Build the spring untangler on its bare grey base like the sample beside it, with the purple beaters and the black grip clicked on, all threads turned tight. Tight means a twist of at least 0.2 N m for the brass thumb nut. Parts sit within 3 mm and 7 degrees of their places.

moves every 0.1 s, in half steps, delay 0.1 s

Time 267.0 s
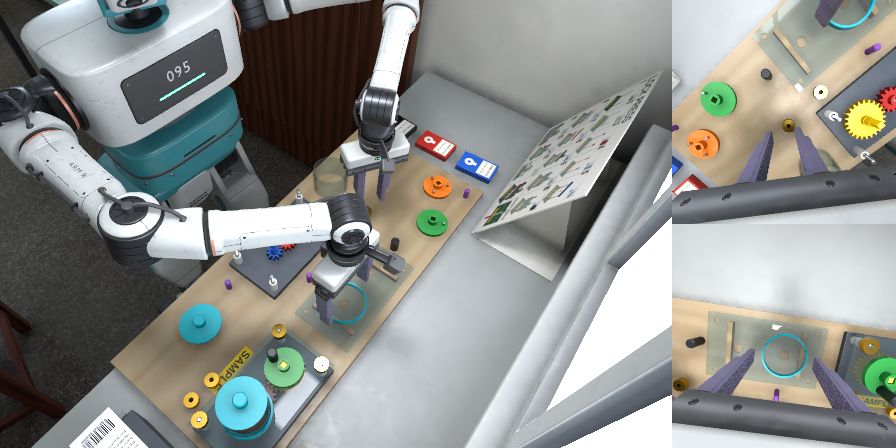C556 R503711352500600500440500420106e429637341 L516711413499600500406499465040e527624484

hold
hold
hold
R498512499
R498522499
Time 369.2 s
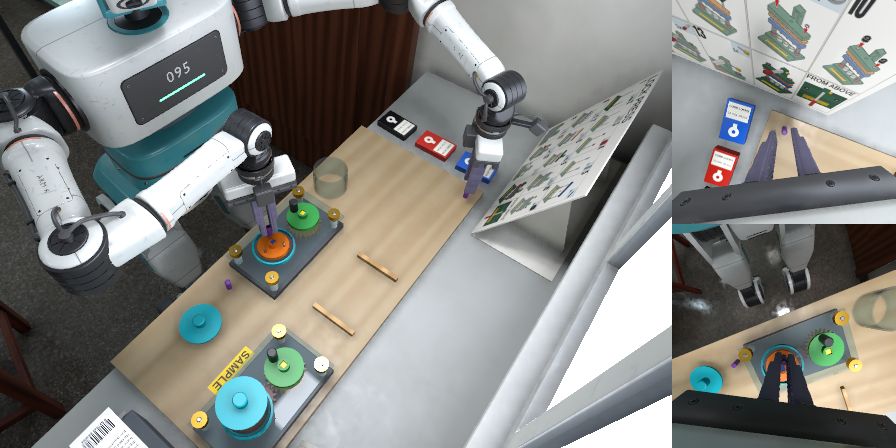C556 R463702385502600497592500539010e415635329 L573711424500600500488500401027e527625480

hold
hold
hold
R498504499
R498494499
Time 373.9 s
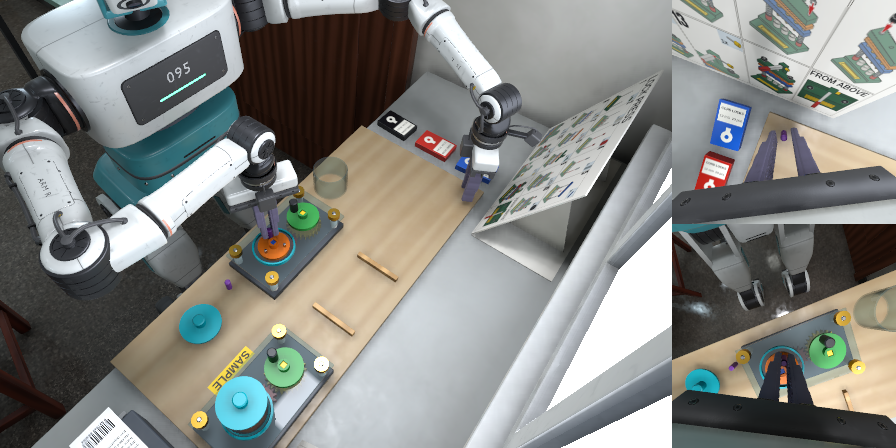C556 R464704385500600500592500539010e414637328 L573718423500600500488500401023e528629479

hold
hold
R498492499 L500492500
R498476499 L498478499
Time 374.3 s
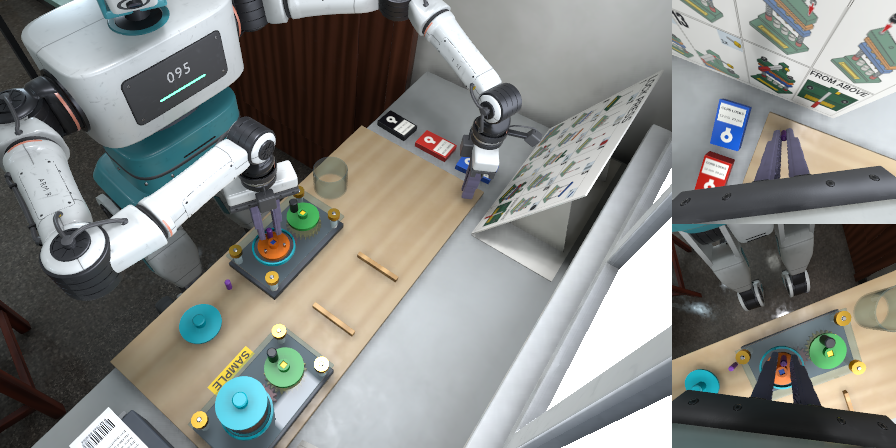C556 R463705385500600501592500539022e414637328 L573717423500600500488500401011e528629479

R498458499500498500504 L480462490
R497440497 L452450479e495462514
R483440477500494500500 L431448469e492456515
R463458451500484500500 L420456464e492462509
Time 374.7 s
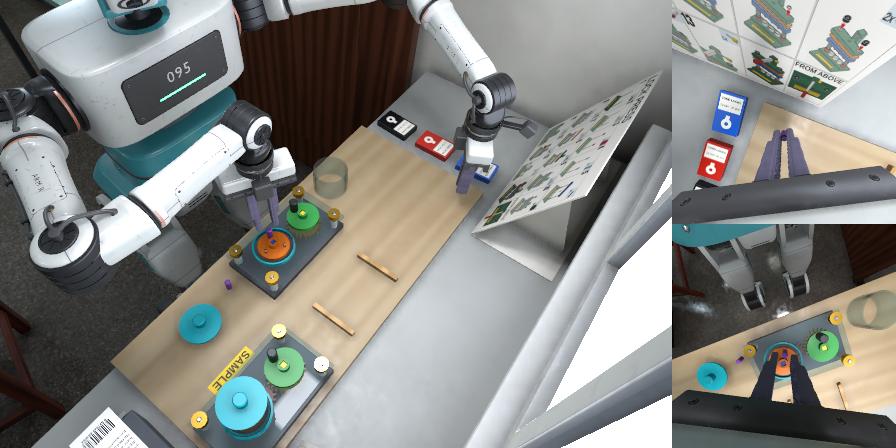C556 R463694384500600501592500540022e414632328 L566708420500600500488500401011e527623481

R446478431500478500500 L412466460
R439494425500476500500 L408472459
R437506423499476502500 L408476459
R438516422499476502500 L409478458
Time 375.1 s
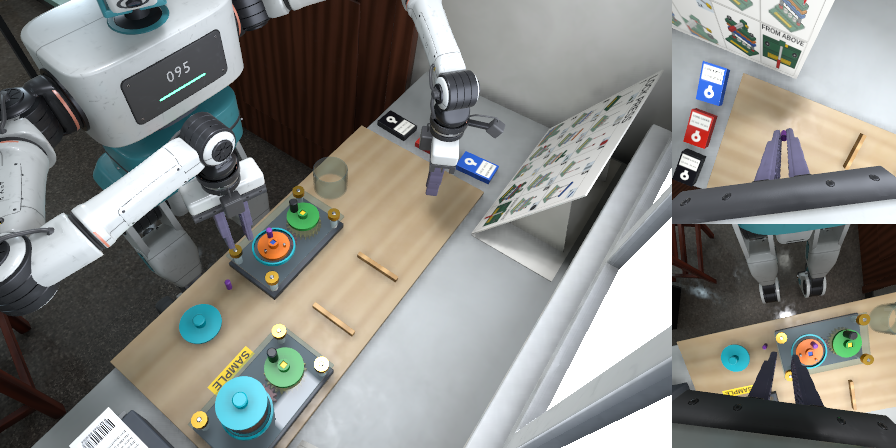C556 R450690369500600501584499555026e398630319 L546701412500600500488500401011e525616482

R438522422499476502500 L409480458
R440528423499476502500 L407482458e491474465
R443534426500476500500 L407484458
R444538427500476500500 L408488459
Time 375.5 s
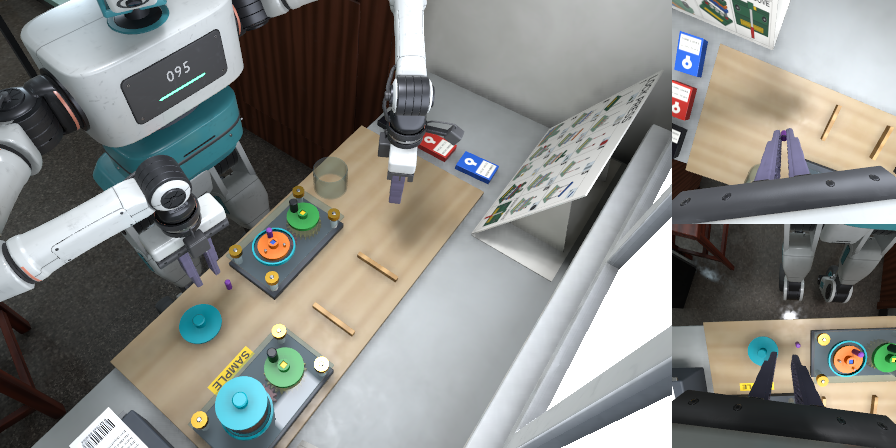C556 R437695352500600500572500569026e375634314 L526696403500600500488500401011e524611476

R448542435499478502500 L408490459
R460546449499484502500 L407490458
R474542466499490502500 L407492458
R488532484500494500500 L408494456e473480437
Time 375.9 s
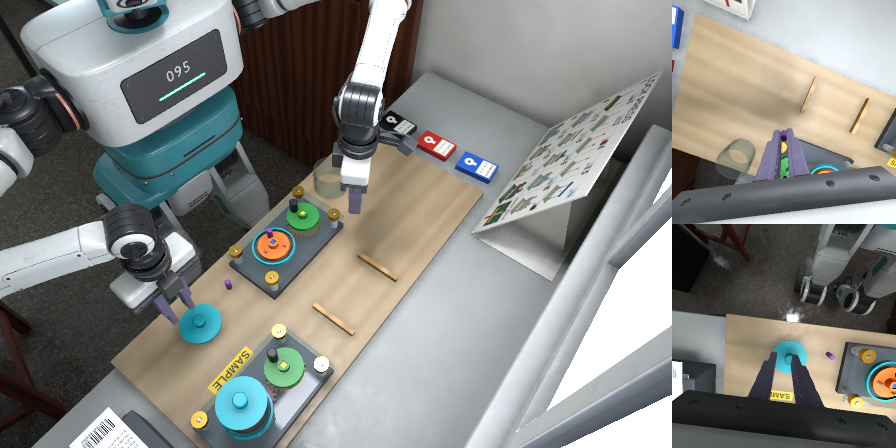C556 R426705339500600501562500579026e356639315 L505694394500600500488500401011e520607466

R497518495 L408496456
R500506497 L407500458
L411506459
L417512461
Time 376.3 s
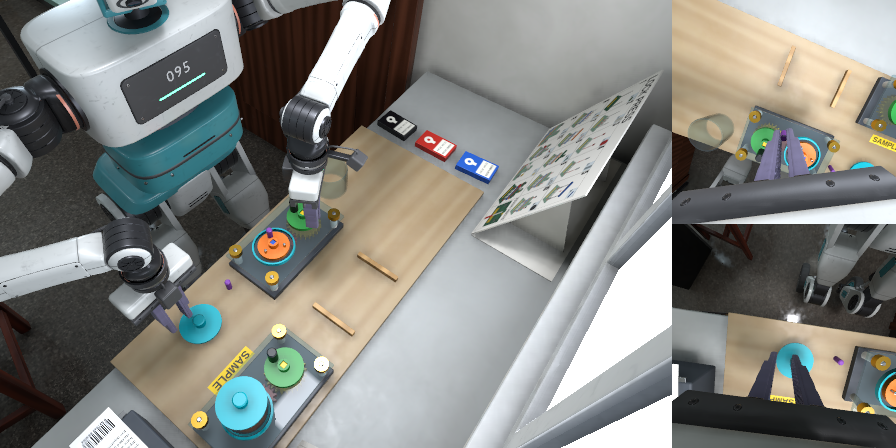C556 R425708338500600501560500580026e353640316 L484694384500600500488500401011e514603451

L433520470
L461530484
L484530491
L497520497
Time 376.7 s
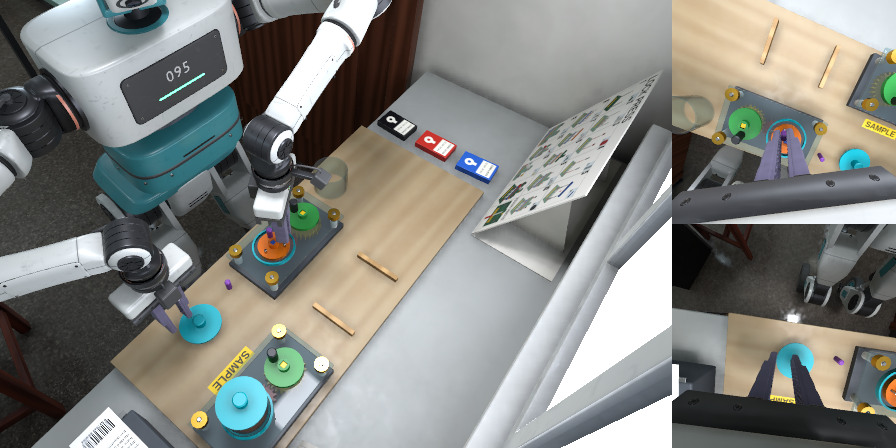C556 R425708338500600501560500580026e353640316 L472699379500600500488500401011e507604440

L500512500
L500510500
L500508500
L502508501500500503500
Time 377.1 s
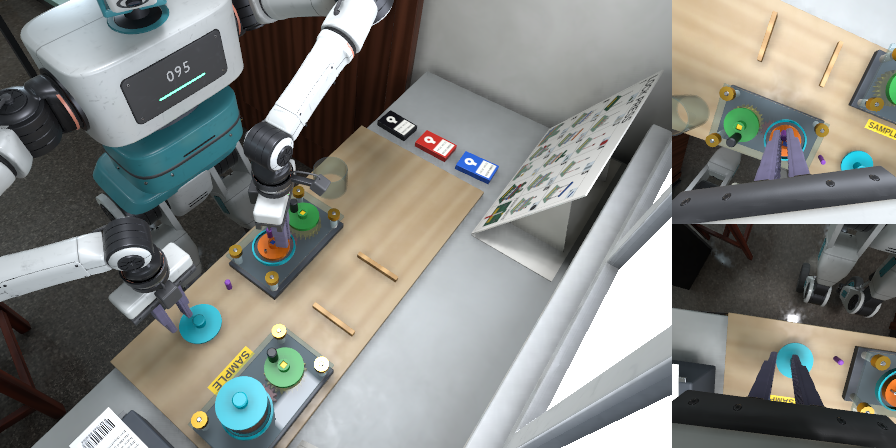C556 R425708338500600501560500580026e353640316 L471702379500600500488500401011e507606438

L502510501500500506500
L500512500501500508500
L500512500502500507500
hold
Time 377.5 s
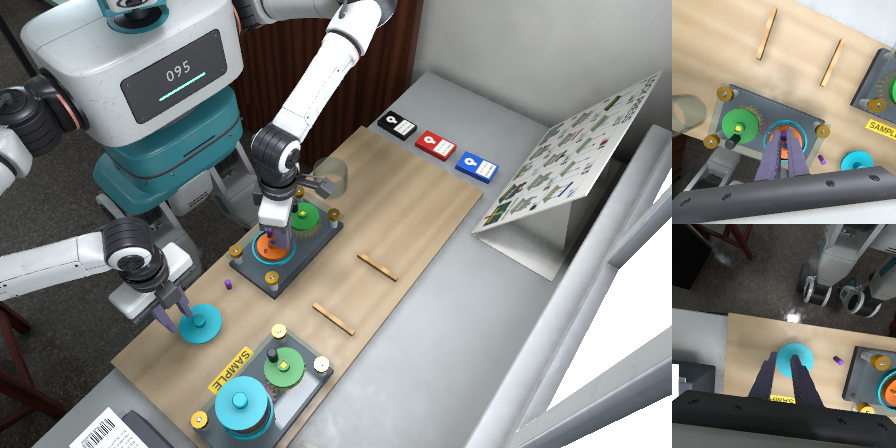C556 R425708338500600500560500580026e353640316 L472703379495600500488500401011e509608439

hold
L500518500500500503500
L500526500500500506500
L500530500
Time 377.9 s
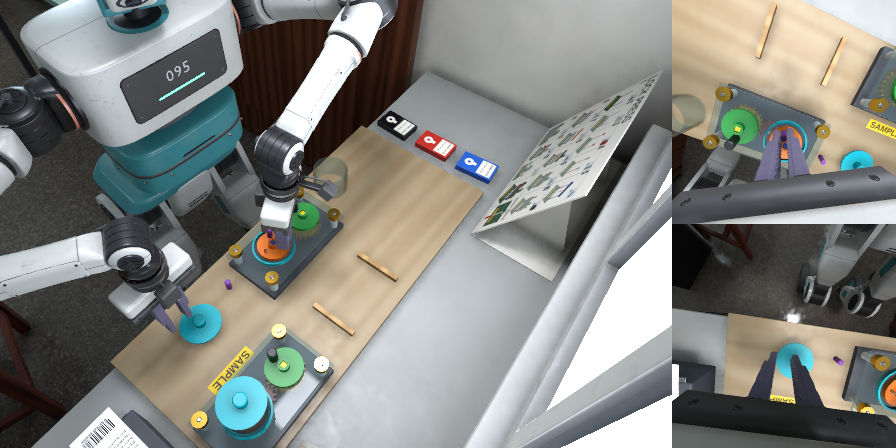C556 R425708338500600500560500580026e353640316 L472704379494600501488500401011e510609439

L500530500
L500528500
hold
L500516500501500498500
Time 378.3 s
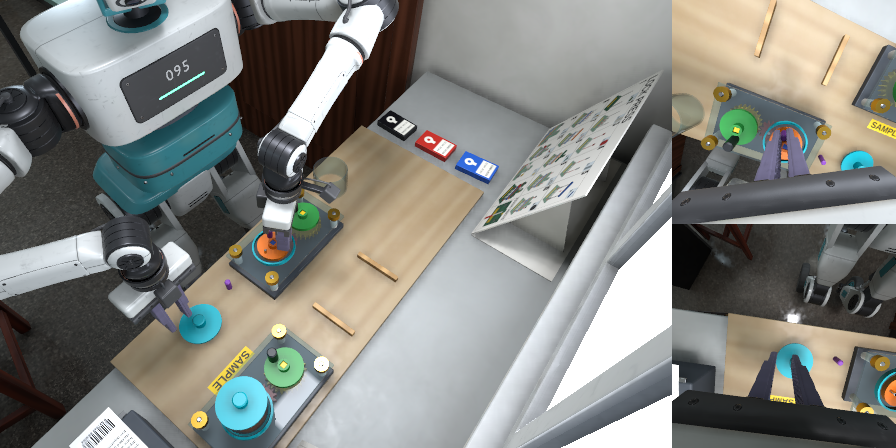C556 R425708338500600500560500580026e353640316 L472705379493600501488500401011e510610439

L500506500501500496500
L499498502498500490500
L499492502498500487500
L499488502499500492500
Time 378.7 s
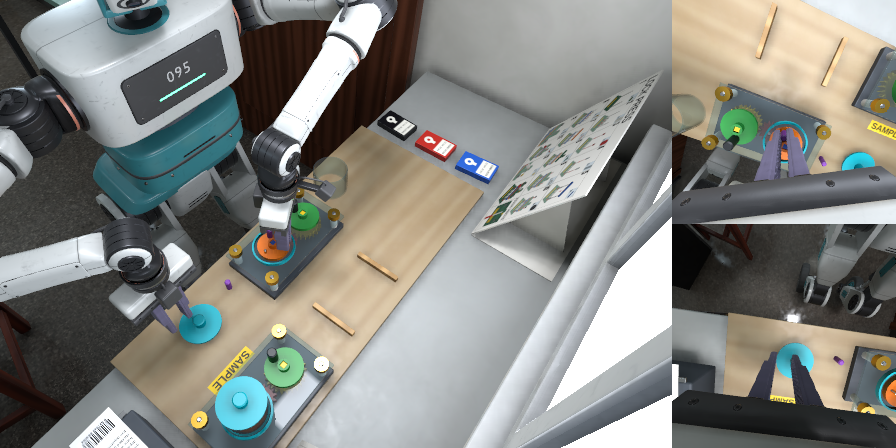C556 R425708338500600501560500580026e353640316 L472704379497600500488500401011e509609439

L500488500
L500492500
hold
hold
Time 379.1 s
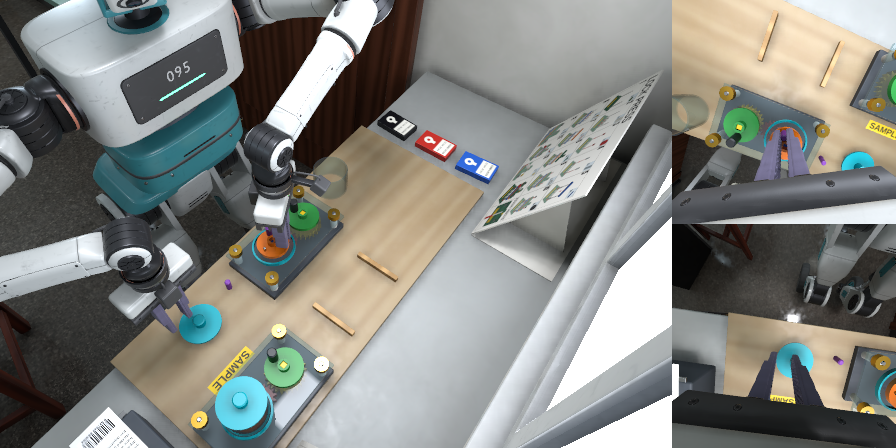C556 R425708338500600501560500580026e353640316 L471702379500600500488500401011e508606438

hold
L500506500
L500512500
L500512500
L500510500498500499512
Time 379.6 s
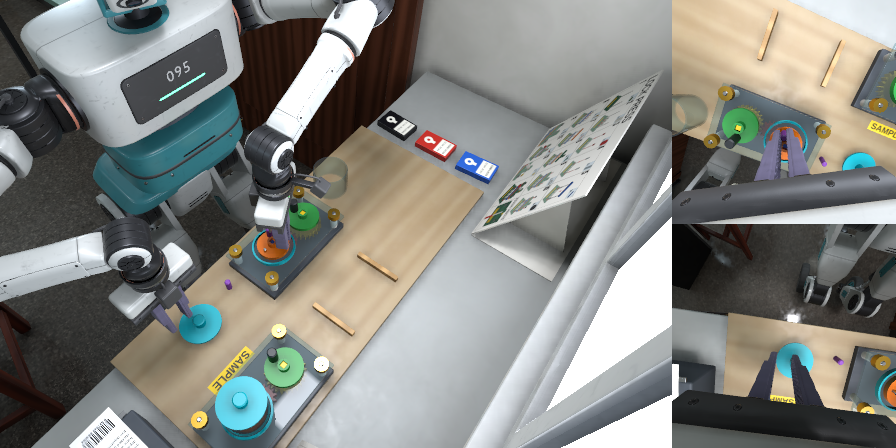C556 R425708338500600501560500580026e353640316 L471704379500600500488500401011e508607438

hold
hold
hold
hold
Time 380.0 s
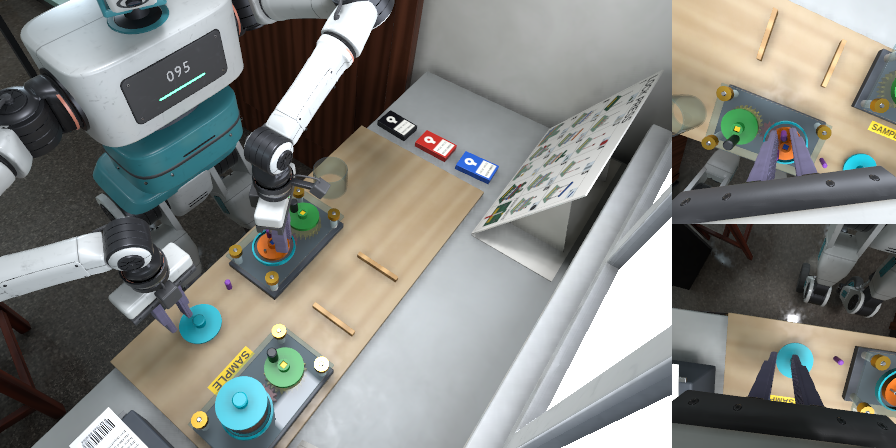C556 R425708338500600501560500580026e353640316 L471705379500600500488500401023e508607438

L500500500
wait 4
R500500503500498500500 L500498500
R506498511500488500500 L500484500
R517496523500474500500 L500464500500500500540
R532494542500456500500e552496492 L502444507500500500540
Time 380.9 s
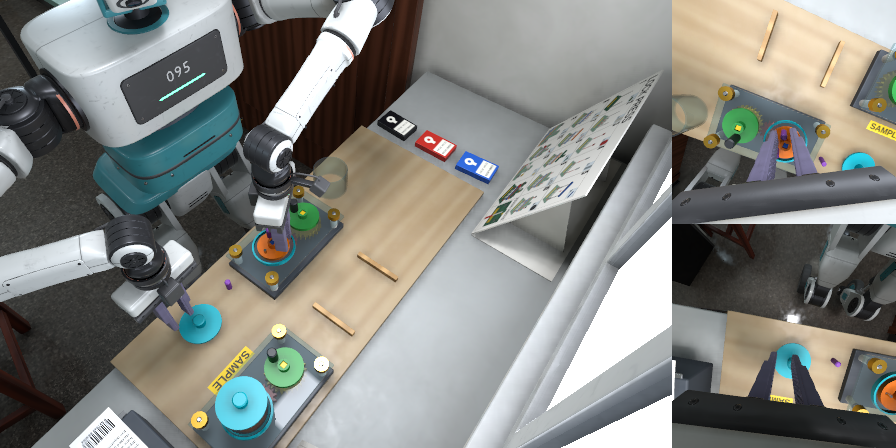C556 R426708340500600501555500584026e354640316 L471702379500600500488500401023e508607438

R543494557500438500500e573494493 L508432518502498501540
R548496566500428500500 L521444548502496501540
R548498566500428500500 L533466577500496500540
R545504561500436500500 L540486594500494500526e531478594
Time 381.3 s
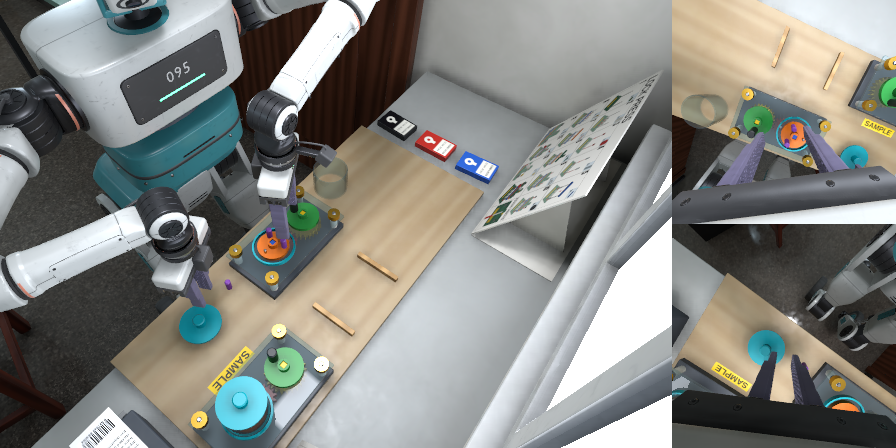C556 R436707352499600500509500600026e369640314 L475690386500600500490500401082e510600446

R539514550500446500500 L542500598500492500500
R523520531500464500500 L542510598503492500500
R511520515501482498500 L541518595503492500500
R505512507 L540526594503494500500
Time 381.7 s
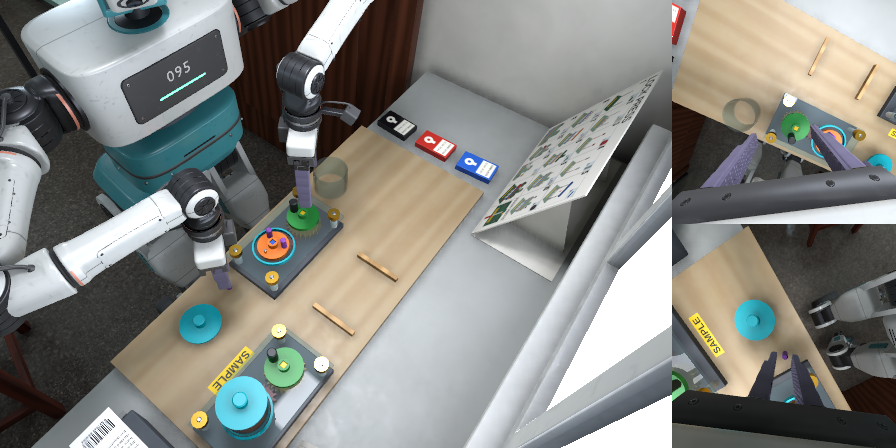C556 R443710361499600499474500597026e384642316 L484690408500600499496499400097e517598468

L538534593501494498500
R500500500 L533540577501494498500
L525542559
L514536536503498500500
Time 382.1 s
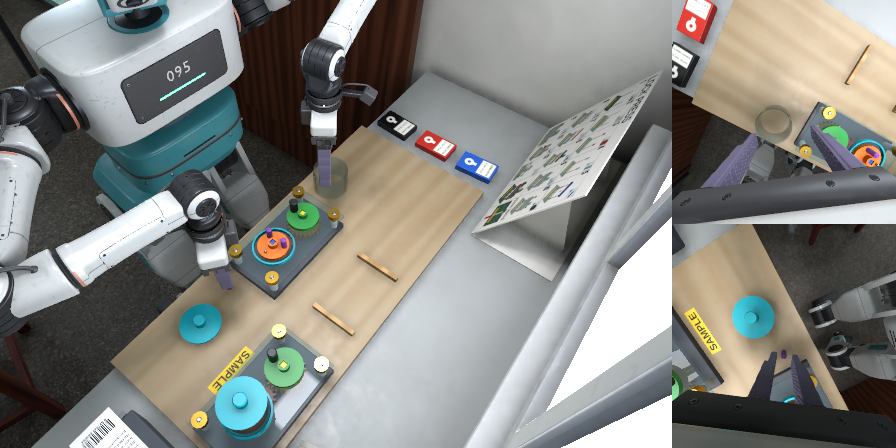C556 R443711362500600500473500596026e384642316 L492698426500600499500499400097e521605490

L507526517
L503514505
hold
hold
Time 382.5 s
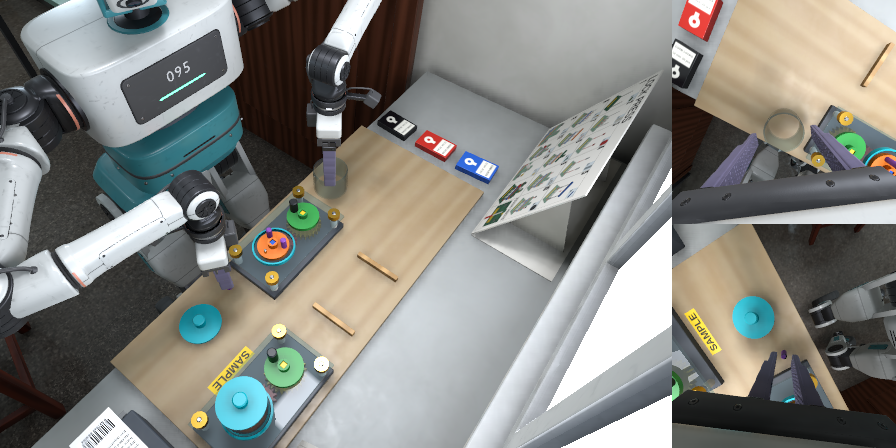C556 R443711362500600500473500596026e384642316 L494703430500600500501500400097e522609494

hold
R500510500500486500500
R499522502500472500500
R499526502500480500500
R499524502
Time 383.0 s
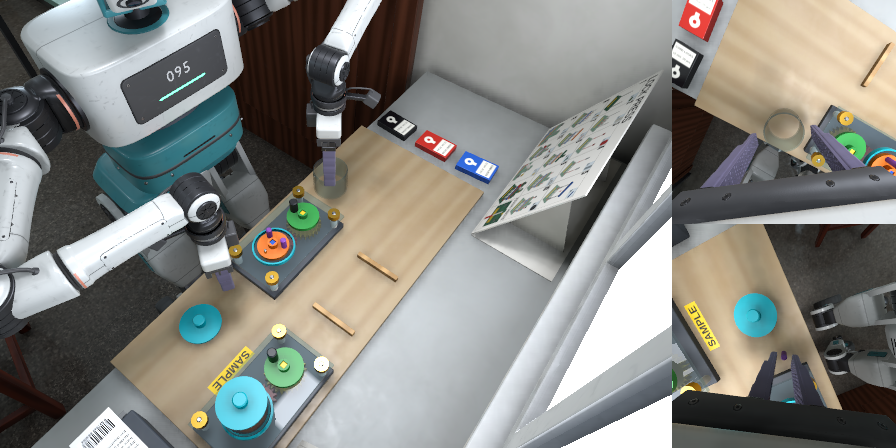C556 R443713362500600500463500593026e384644316 L494703430500600500500500400097e522608494

R500518500
R500512500
hold
hold
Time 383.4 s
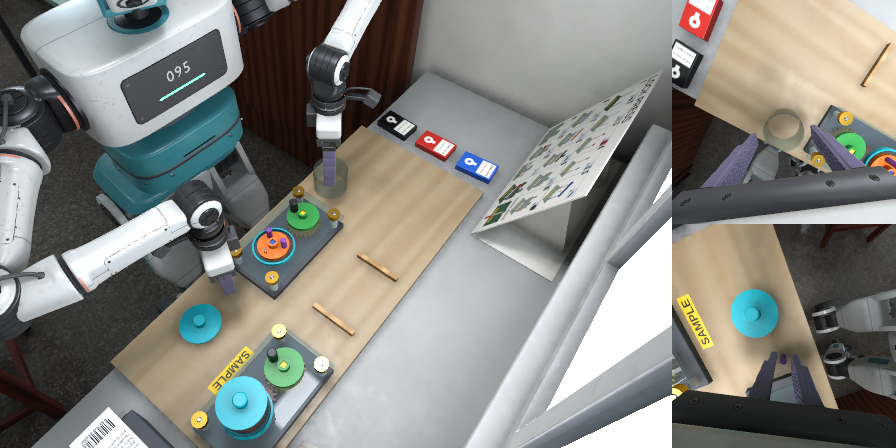C556 R443718362500600500461500592026e384646316 L494702430500600500501500400097e522608494

R500500500500500500474
hold
hold
hold
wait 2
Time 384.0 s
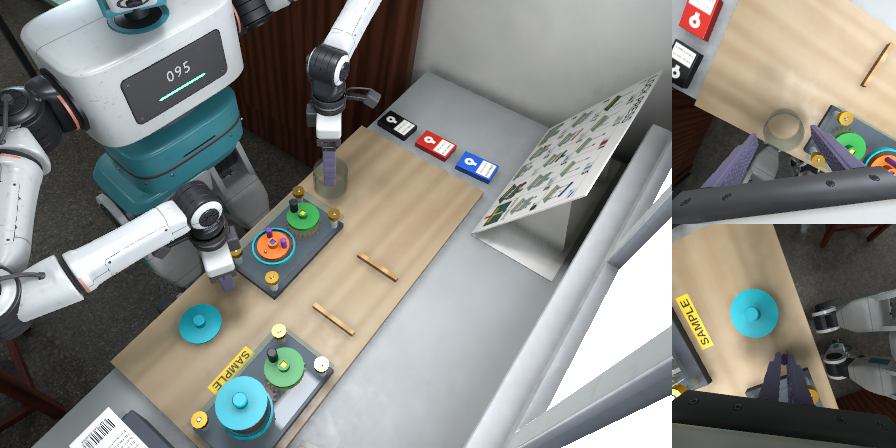C556 R443718362500600500461500592010e384646316 L494702430500600500501500400097e522608494

R500498500
R501484498
R504466501500498500500
R515444510500488500500
R528428519499478502500
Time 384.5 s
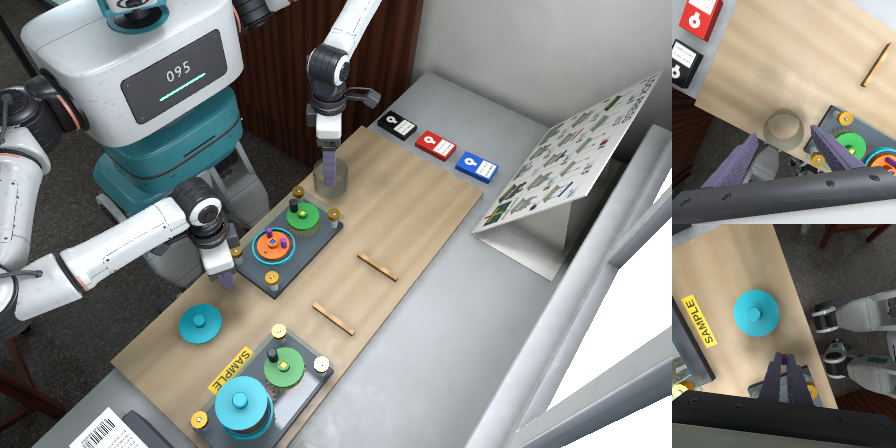C556 R443714362500600500460500592010e384644316 L494702430500600500501500400097e522608494

R537434527499470502500
R542448531500466500500
R544460531500464500500e554474518
R544470531500466500500e552478522 Le502506501
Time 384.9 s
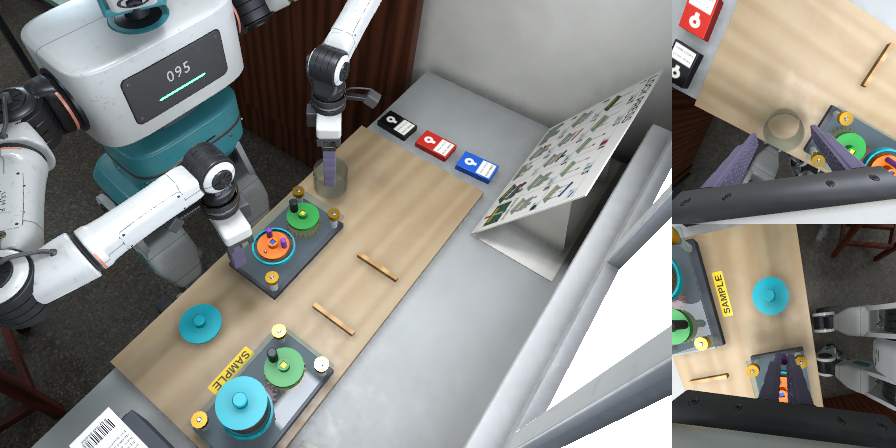C556 R451700368499600499442500581010e395637318 L494703430500600500501500400097e522608494

R541484529500468500500e548490521
R537498525500472500500e537500519
R525516517501480498500e522504511
R512528508501490498500e510512504
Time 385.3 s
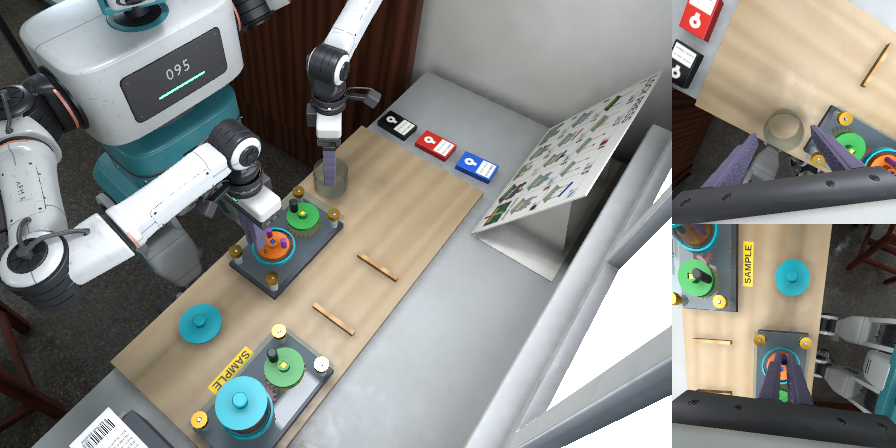C556 R460696374499600499423500564010e406634323 L494702430500600500501500400097e522609494

R506524502500496500500e504512501
R502518501
R500510500
R500508500
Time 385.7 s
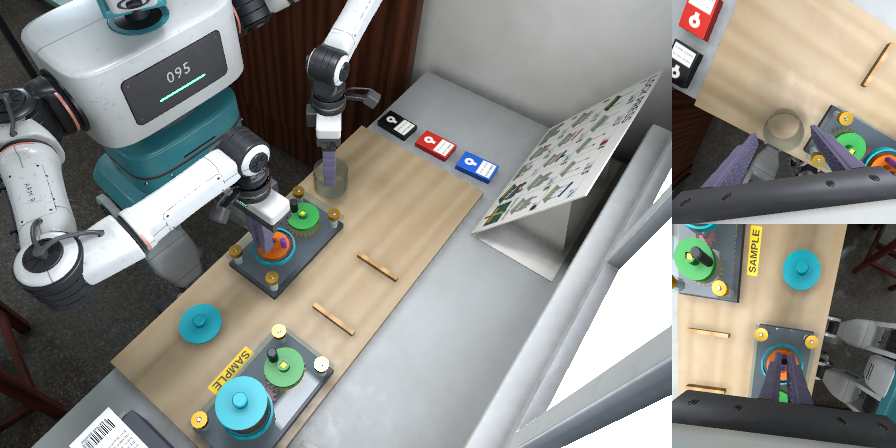C556 R462701375499600499420500560010e408637324 L494703430500600500501500400097e522609494

R498508499503500497500
R498508499505500497500
R500510500507500495500
R500514500505500497500
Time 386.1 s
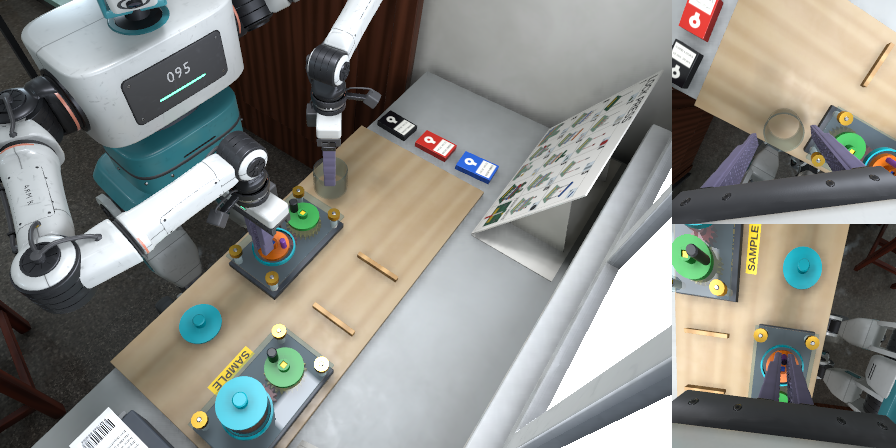C556 R462702375501600501420500560010e406638323 L494702430500600500501500400097e522609494

hold
R500510500501500498500
hold
hold
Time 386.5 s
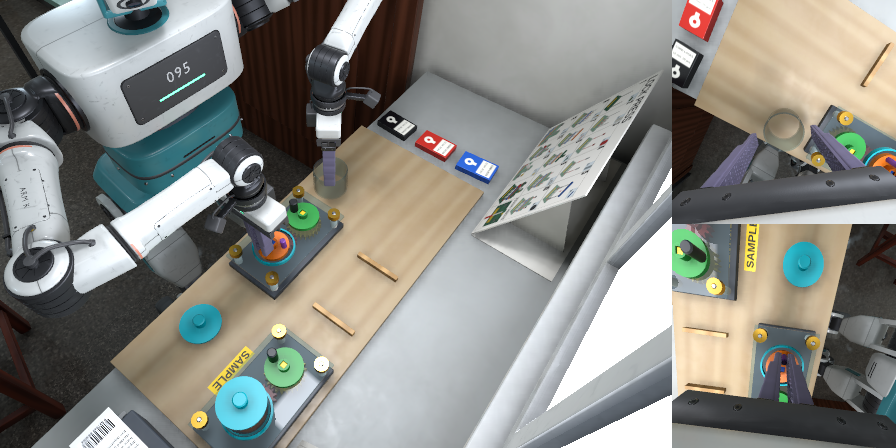C556 R462703375503600504420500560010e404639322 L494702430500600500501500400097e522609494

R500518500503500500500
R500526500504500498500
R498532499
R498536499
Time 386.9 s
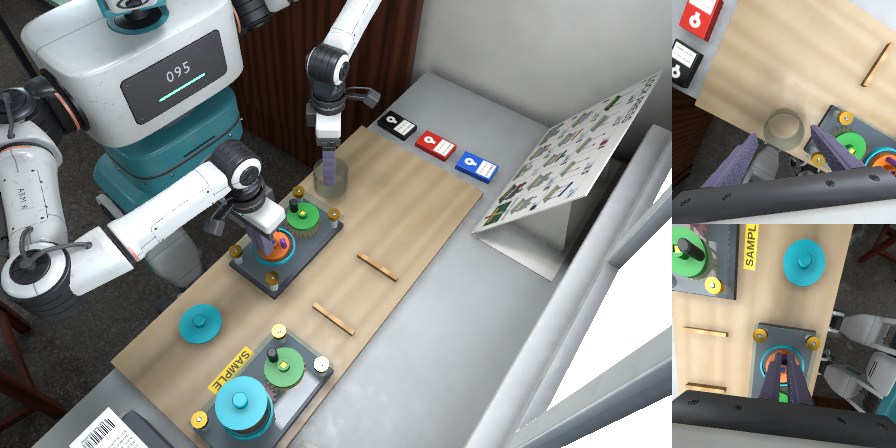C556 R462704375504600505420500560010e403640322 L494702430500600500500500400097e522609494

hold
R498526499
R498516499
R498506499496500505500
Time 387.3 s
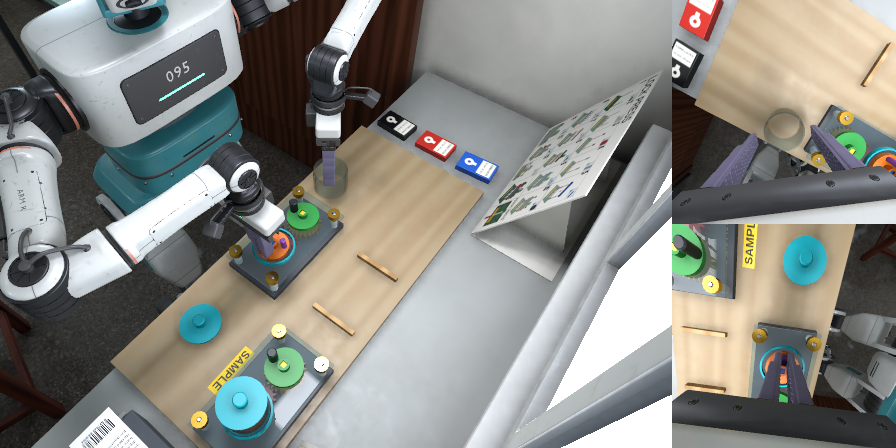C556 R462705375505600506420500560010e402641321 L493702430500600500501500400097e522609494

R500498500491500508500
R500490503488500508500
R502486501492500506500
R500488500
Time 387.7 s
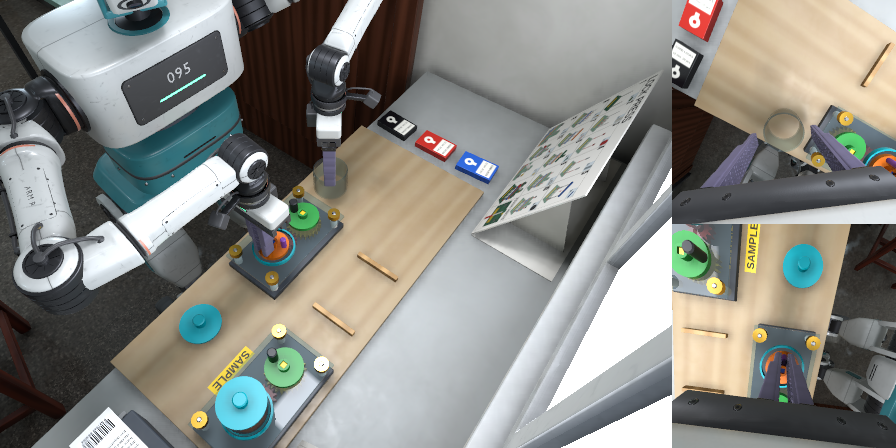C556 R462703375500600500420500560010e407639323 L494702430500600500501500400097e522610494

R500494500
hold
hold
hold
R500504500 L500516500e508516499
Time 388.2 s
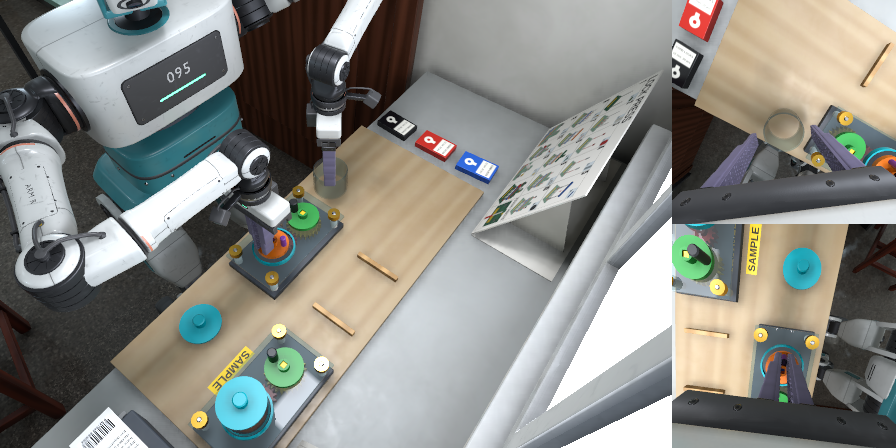C556 R462702375499600499420500560010e408637324 L494702430500600500501500400097e522609494

R500508500 L500530500e514532499
R500510500 L501536498e512528495
R500508500 L500534500e508518494
R500506500 L500524500e504508493
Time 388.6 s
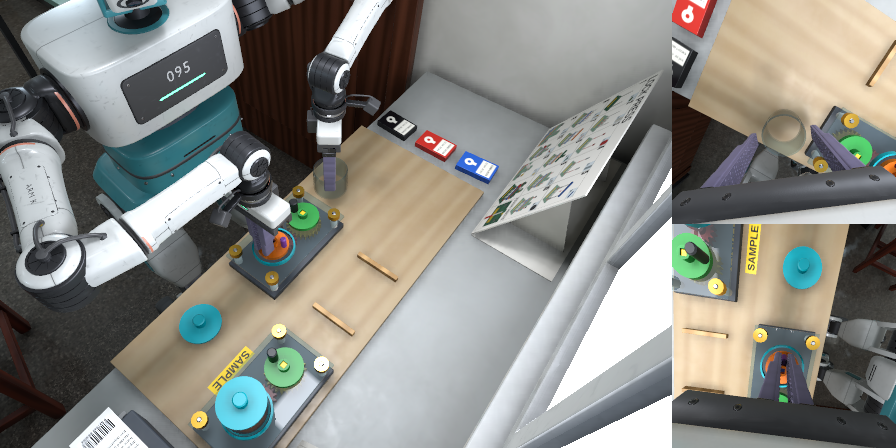C556 R462704375499600499420500560010e408638324 L494708430500600500501500400097e524614493

R500506500 L500516500
L500508500
hold
hold
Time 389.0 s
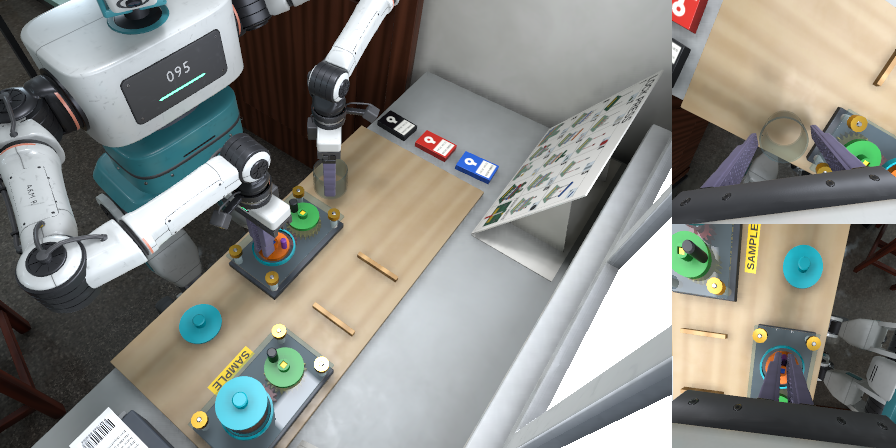C556 R462704375499600500420500560010e408638324 L494712430500600500501500400097e525616492

R500502500500500500512 L500500500499500502476
hold
hold
hold
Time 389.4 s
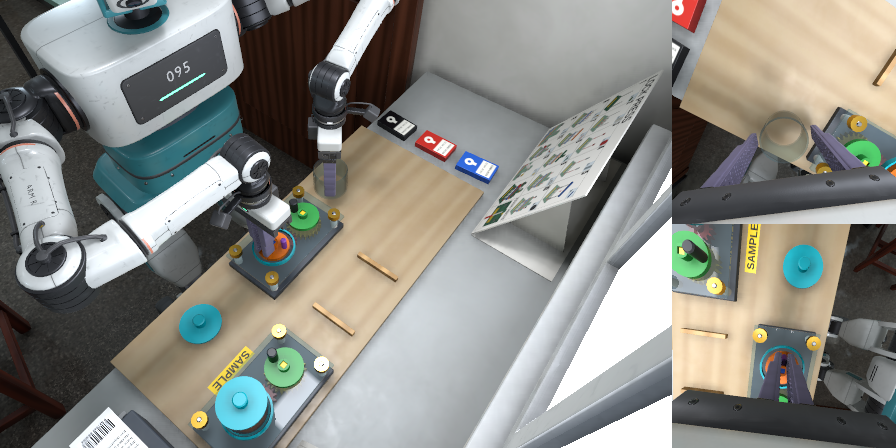C556 R462704375499600500420500560010e408638324 L494712430500600500501500400093e525616493

hold
hold
R500492500 L500492500
R500478500 L500478500501500498492
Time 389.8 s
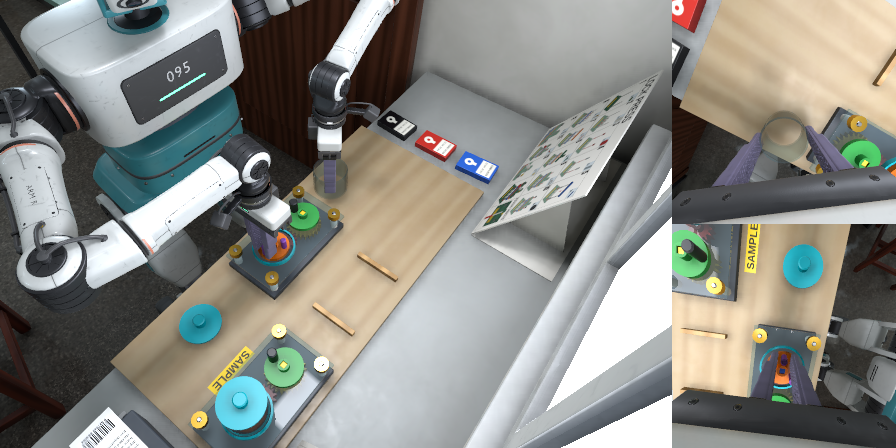C556 R462704375499600500420500560022e408639324 L494711430500600500501500400079e525616493

R498460499500500500515 L495456490
R494442495500498500500 L486432474
R485444481500488500500 L477424456
R469464465500476500500 L468430440e488450441
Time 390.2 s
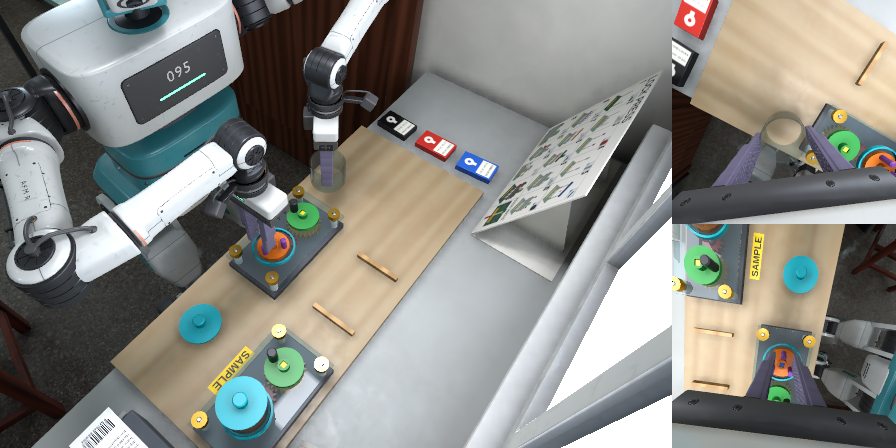C556 R461694374500600500419500559037e407634324 L492700426501600500501500400079e523611491

R459484453500470500500 L461440429e484452425
R456500448500466500500 L458448423e481460419
R456512448500464503500 L455456421
R457518446500466503500 L454464417
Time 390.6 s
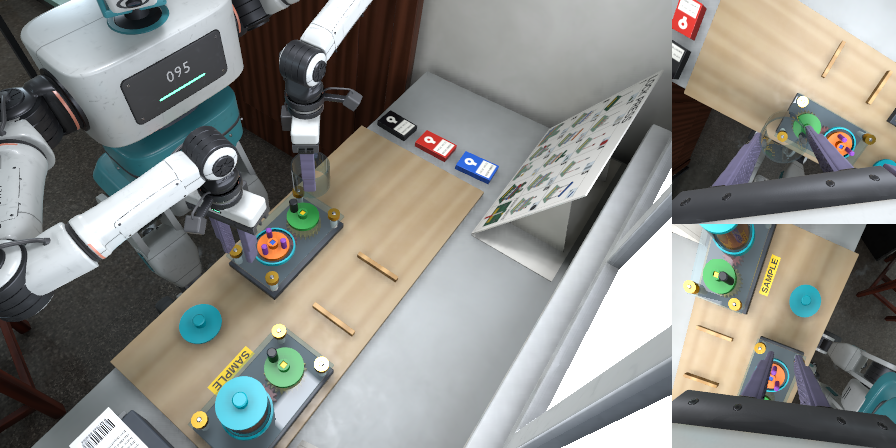C556 R452692364500600500407500538037e395633318 L483687410501600501501501400079e520601475

R455522445500466500500 L453472414
R454526446500464500500 L453480411
R456532448499464502500 L453492414
R456538448499466502500 L457508419
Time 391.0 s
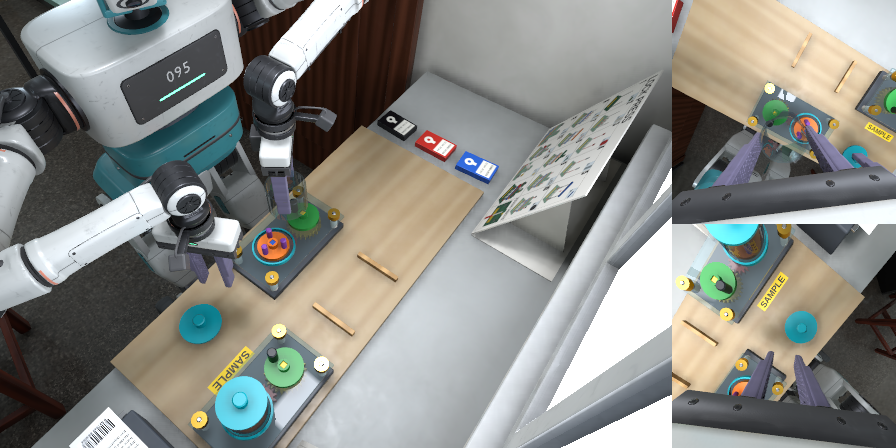C556 R442697352500600500401500511037e379636315 L472681391500600501501501400079e512597455

R459544453500468500500 L468532437
R466548460500474500500 L482556466
R478542473500482500500 L495564488
R491530486499490502500 L500558497
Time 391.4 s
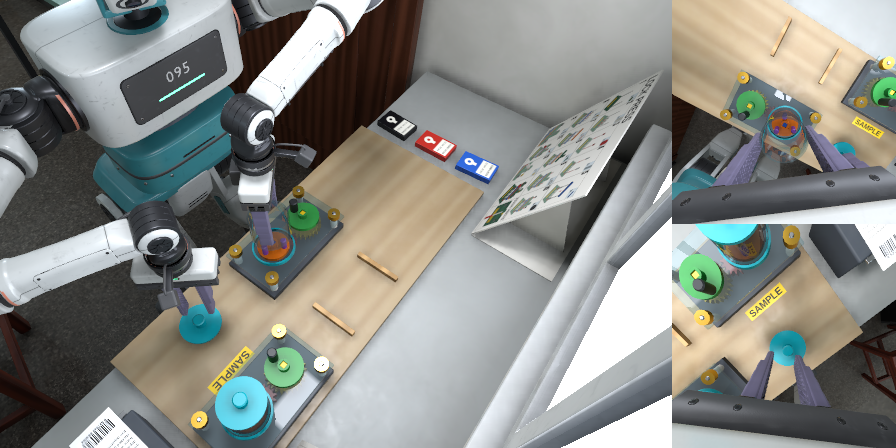C556 R434707342500600500401500490037e365641314 L466690380500600501501501400079e506601440

R494518495 L500542500
R498508499 L502524501
L502512501
L502508501
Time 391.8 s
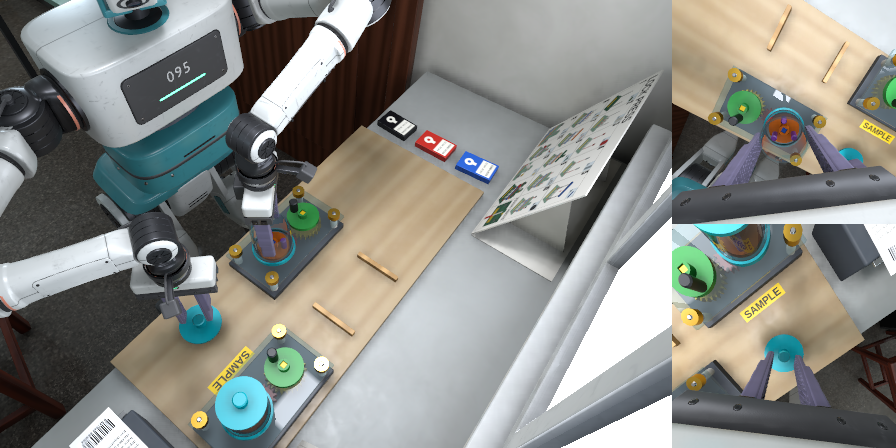C556 R433710341499600499401499487037e363642315 L466698380500600500500500400079e506605437

L500508500
L500508500
L500506500
hold
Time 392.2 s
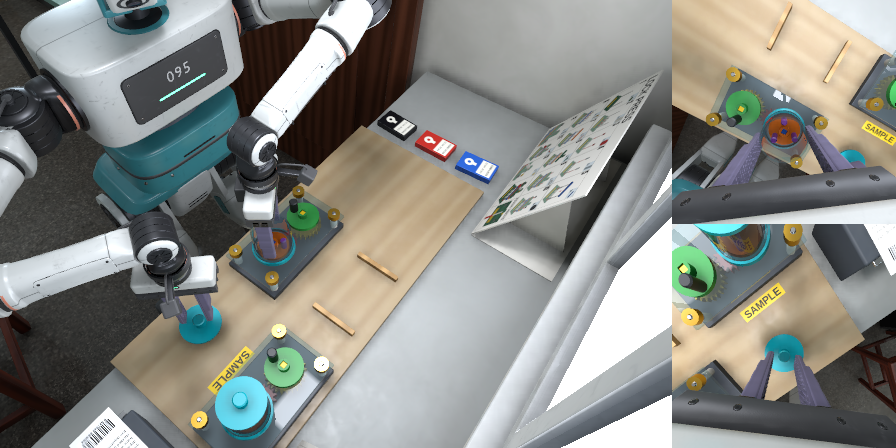C556 R433710341499600499401499487037e363642315 L466700380500600500501500400079e506606437

hold
hold
R498510499501486498500 L500500500
R498522499501472498500 L501502498
R498526499500480500500 L500504500
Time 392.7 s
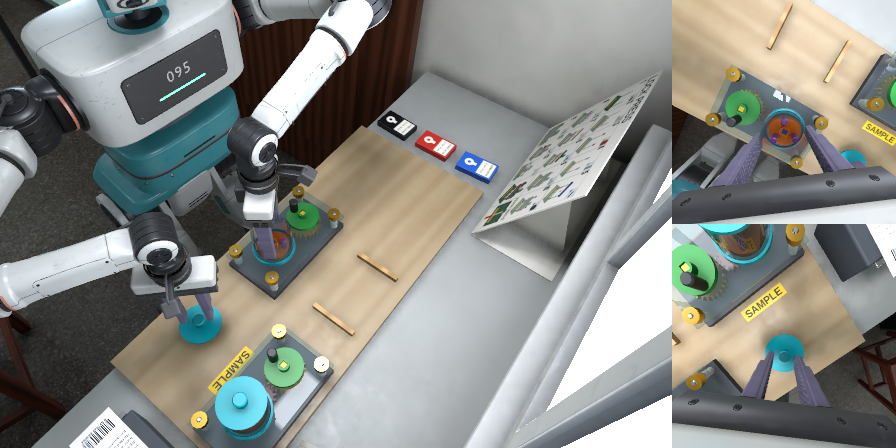C556 R433711341500600500402500482037e362643315 L466700380500600500501500400079e506606437

R500524500 L500504500
R500520500
R500514500 L500502500
R500506500
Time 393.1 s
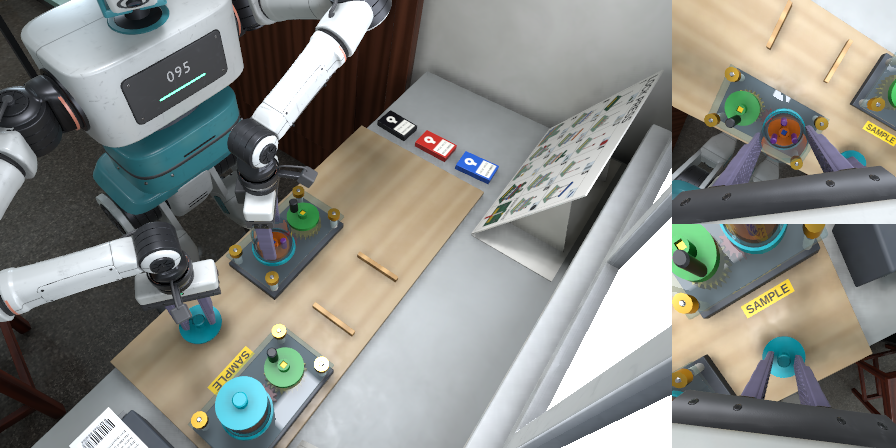C556 R432716341500600500404500474037e362645315 L466701380500600500500500400079e506607437

hold
R500500500500500500471 L500502500500500500514
hold
hold
hold
